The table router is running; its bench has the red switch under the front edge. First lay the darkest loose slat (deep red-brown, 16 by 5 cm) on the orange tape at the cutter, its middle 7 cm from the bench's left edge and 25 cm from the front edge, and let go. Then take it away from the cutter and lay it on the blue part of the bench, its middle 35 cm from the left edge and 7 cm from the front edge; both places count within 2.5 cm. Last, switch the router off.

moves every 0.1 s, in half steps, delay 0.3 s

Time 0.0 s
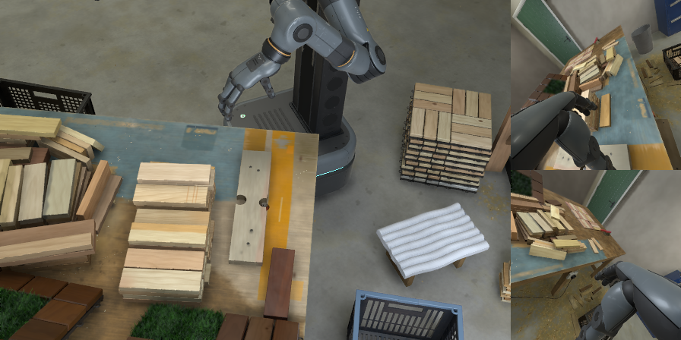C550 R410709577500600500407499464096t517487622i529606624m506607625r482607621e418678674 L494729492500600500593500537096t517513622i529394623m506393625r482393621e570741539

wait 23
Lr501508501
Lr503537497
Lr505563472
Lr504556453
Lr502530451
hold
Lr500500489
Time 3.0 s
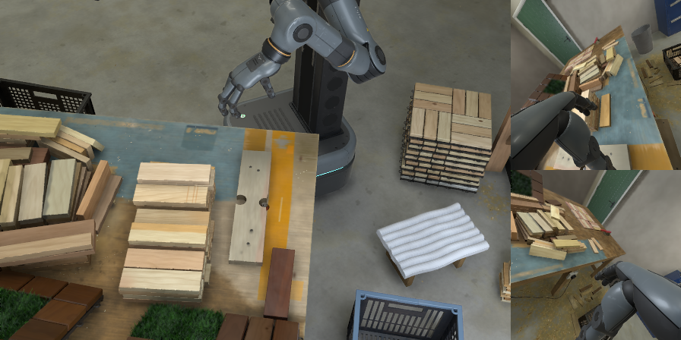C550 R410709577500600500407499464096t517487622i529606624m506607625r482607621e418678674 L494729492500600500593500537096t517513622i529394623m506393625r486444608e570741539

Lr500500496
L501500497t500497501i500502501m500503500
L508506477498502501500t500492502i499508501m500508500
L515512453496506500500t500488502i499511501m500512500
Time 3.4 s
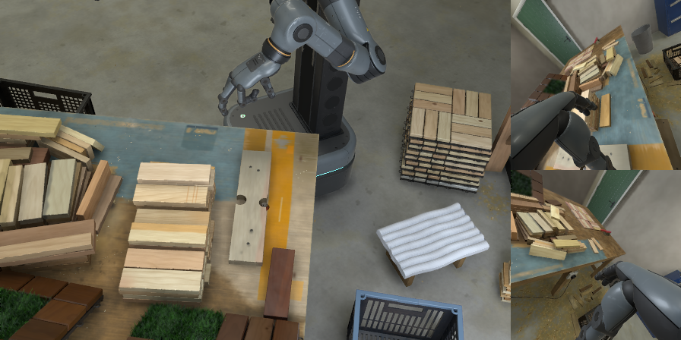C550 R410709577500600500407499464096t517487622i529606624m506607625r482607621e418678674 L494729492500600500593500537096t517513622i529394623m506393625r487460568e570741539

L524518432491508499500t500490501i499511500m500512500
L528522420489510500500t500491500m500506500
L530524414487514501500t500492501i500503501m500503500r500499499
L532524414486516502500t500501500i500502500m500502500r500499500
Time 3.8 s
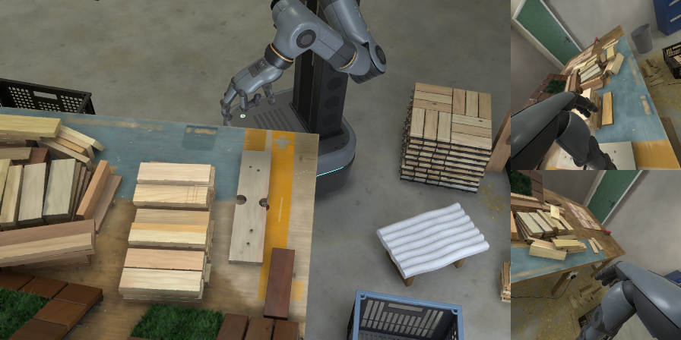C550 R410709577500600500407499464096t517487622i529606624m506607625r482607621e418678674 L496731485500600498594501534084t517504624i528404625m506403625r487460567e570740538

L531524412483518501500t500498500i500503500m500504500
L531524412483518501500t500489500i500506500m500506500r500500499
L531524412483518501500t500502499i500501500m500502500r500501500
L531526412483518501500t500502499m500501500
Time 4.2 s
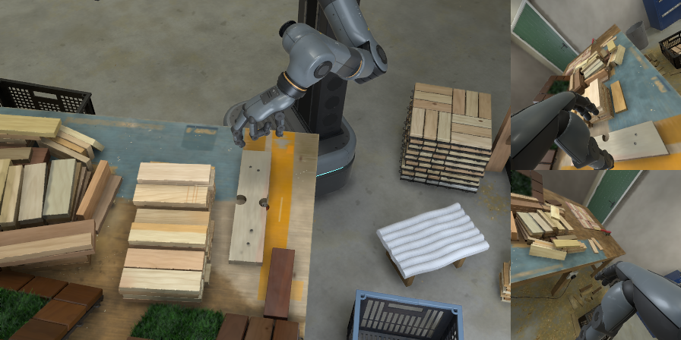C550 R410709577500600500407499464096t517487622i529606624m506607625r482607621e418678674 L503736466498599489597504523073t517498624i528409625m506408625r487459566e569737535

L529526412483518501500t500504499i500499500r500500501
L527528413483516501500
L524532412483516501500
L522536416485516500500
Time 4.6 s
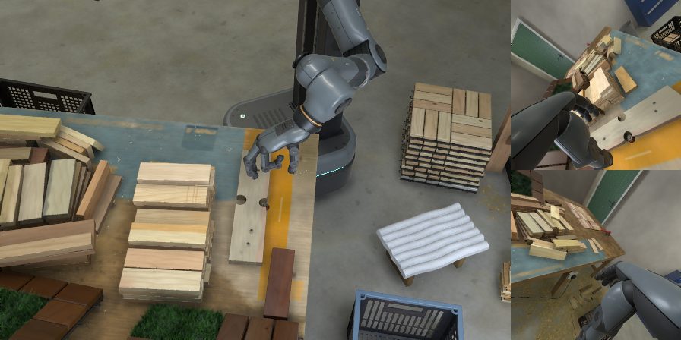C550 R410709577500600500407499464096t517487622i529606624m506607625r482607621e418678674 L510741445495597477599507509069t517497624i527411625m506411625r487460567e566732529

L517538420487512499500
L509538427489510500500
L502536443
L499530461496502500500
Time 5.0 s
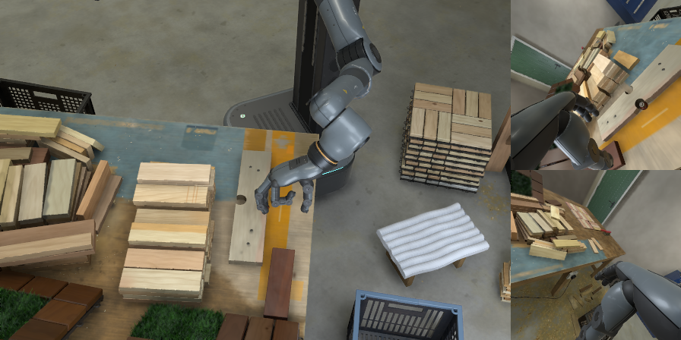C550 R410709577499600500407499464096t517487622i529606624m506607625r482607621e418678674 L515749425492594467600508496068t517496623i527411625m506411625r487460567e559724520

L499516481
hold
hold
L500500500
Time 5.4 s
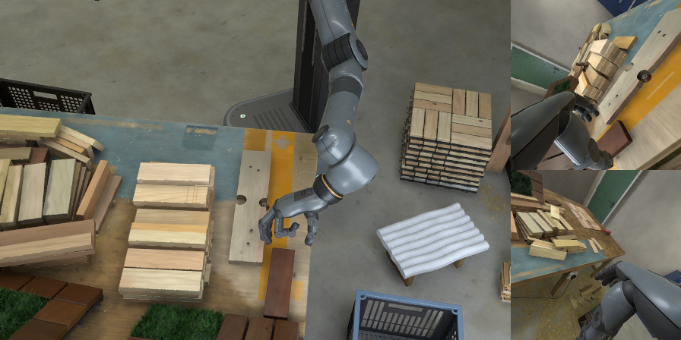C550 R410709577500600500407499464096t517487622i529606624m506607625r482607621e418678674 L516756414490593464599508492068t517496623i527411625m506411625r487460567e550716514

hold
L500500500
hold
hold
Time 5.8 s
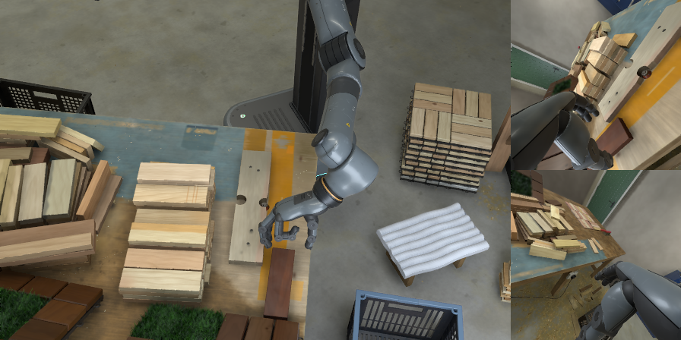C550 R410709577500600500407499464096t517487622i529606624m506607625r482607621e418678674 L516756414490592463599507492068t517496623i527411625m506411625r487460567e550716514

hold
hold
hold
Li500499500
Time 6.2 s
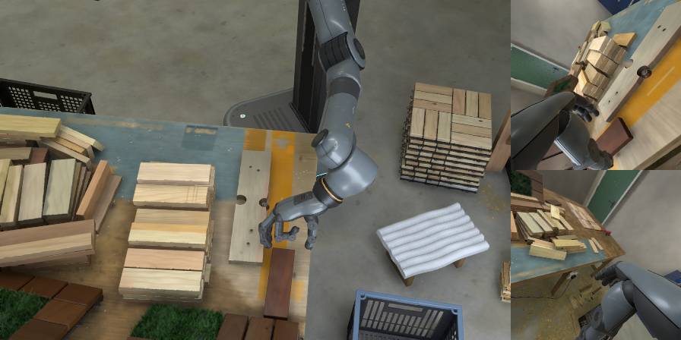C550 R410709577500600500407499464096t517487622i529606624m506607625r482607621e418678674 L516756414490592463599507492068t517496623i527411625m506411625r487460567e550716514

Lt500504500i501495500m500511497
Lt500510500i501490500m500530484
Lt500515499i501489500m500539466
Lt500513498i501490499m500532456
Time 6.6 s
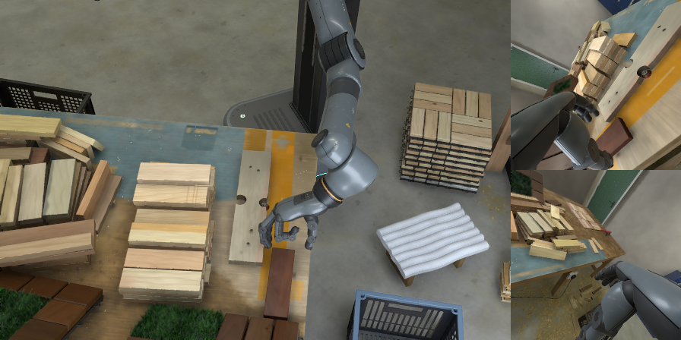C550 R410709577500600500407499464096t517487622i529606624m506607625r482607621e418678674 L516756414490592463599507492068t517496623i527411625m506411625r487460567e550716514

Li501493499
Lt500504499
Lm500502494
hold
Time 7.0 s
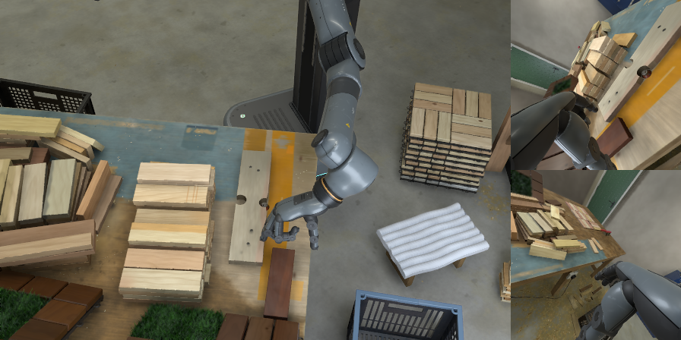C550 R410709577500600500407499464096t517487622i529606624m506607625r482607621e418678674 L516756414490592463599507492068t517510622i529398625m506454585r487460567e550716514

L497502499t500490502i500503501
L492516490500492500500t500488502i499509501
L487532484500484500500i499511500
L486542486500480500500t500490500i499510499
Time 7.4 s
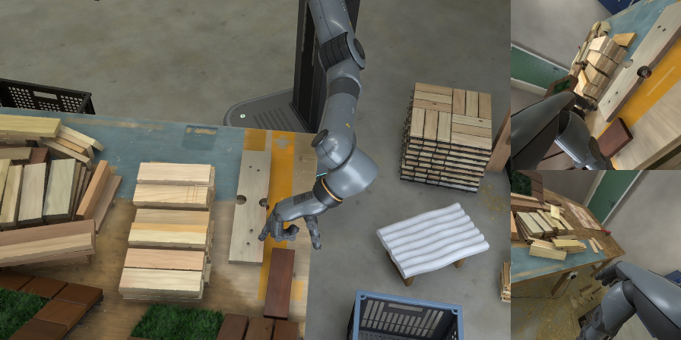C550 R410709577500600500407499464096t517487622i529606624m506607625r482607621e418678674 L516756414490592463599507492070t517513622i529396624m506457575r487460567e549716514

L490546491499482498500t500489500
L496540495499488498500t500490500i500506499
L500534500t500495500i500506500
L503530501500500500500t500499500i500503501
